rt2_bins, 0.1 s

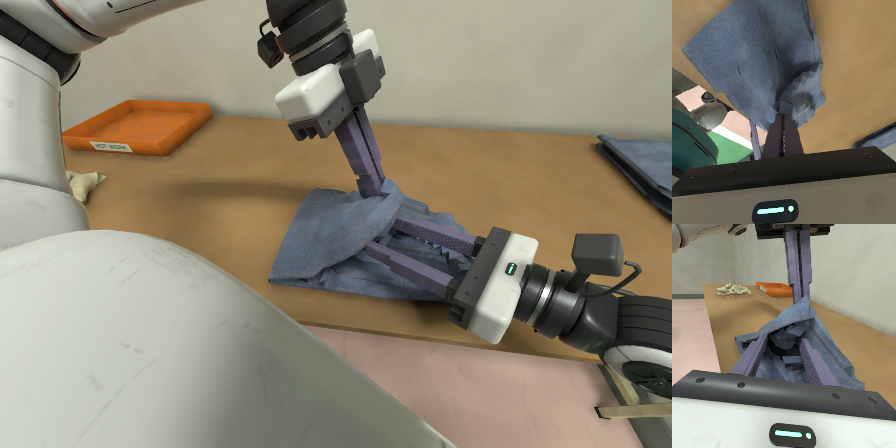R 358 105 916, 12 96 -24, 99 -12 -1, 61. L 385 150 977, 20 -37 -91, 98 4 20, 4. Base. Head 35 48. Camera 135 45 1184, 55 38 -74, 57 -82 0

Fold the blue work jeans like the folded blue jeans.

0 129 131 128 128 128 128 133 128 128 128 128 128 128 255 128 128 128 128 128
